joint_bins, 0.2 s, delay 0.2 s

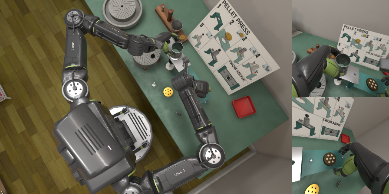R joints 95 9 -94 90 60 -102 113, 519 -5 158, 1 0 -100, 83 -56 1, 60, tips 15 9 124, 24 84 126, 6 85 125, -10 40 66, -22 39 60. L joints 75 66 -70 128 42 -68 119, 516 202 234, 42 -56 -71, -81 -59 -1, 48, tips 16 -17 125, 24 -80 126, 6 -79 126, -11 -43 56, -22 -42 51. Torso joints 389. Base. Camera 212 -32 1106, 7 12 -99, 86 -52 0

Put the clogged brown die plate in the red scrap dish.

124 122 126 118 124 133 126 160 128 128 128 128 128 128 128 128 128 128 128 128 128 128 128 128 128 128 128 128 128 128 88 128 128 128 128 128 128 128 128 128 128 128 128 128 128 128 128 128 128 128
